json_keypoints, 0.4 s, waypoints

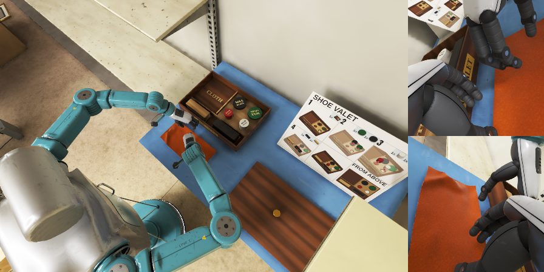R 540 -16 48, 5 3 -100, 54 84 5, 44, tips 15 17 124, 21 76 125, 4 76 125. L 608 77 47, 5 -3 -100, -53 85 -5, 44, tips 15 -18 124, 21 -76 126, 4 -77 125. Base. Camera 379 -382 987, 23 35 -91, 67 -74 -11
{"right": {"points": [533.7, -19.7, 167.3, 523.0, -43.2, 45.8, 557.3, 10.6, 49.2], "thumb": [15.0, 17.4, 124.5], "index": [21.2, 76.3, 125.4], "middle": [4.0, 76.5, 125.4]}, "left": {"points": [602.1, 80.1, 166.8, 591.1, 103.9, 45.4, 624.9, 50.0, 48.5], "thumb": [15.5, -17.8, 124.1], "index": [20.8, -76.4, 125.5], "middle": [3.9, -76.6, 125.2]}, "base": [0.0, 0.0, 0.000]}

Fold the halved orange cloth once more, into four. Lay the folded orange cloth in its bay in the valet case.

{"right": {"points": [508.9, 13.2, 166.7, 505.7, -17.3, 46.3, 513.3, 46.4, 47.1], "thumb": [15.1, 17.1, 124.5], "index": [21.1, 76.4, 125.4]}, "left": {"points": [606.1, 47.4, 165.6, 603.4, 78.5, 45.4, 610.2, 14.8, 45.8], "thumb": [15.6, -17.5, 124.1], "index": [20.8, -76.5, 125.5], "middle": [3.9, -76.7, 125.2]}, "base": [-0.2, 0.1, 0.000]}
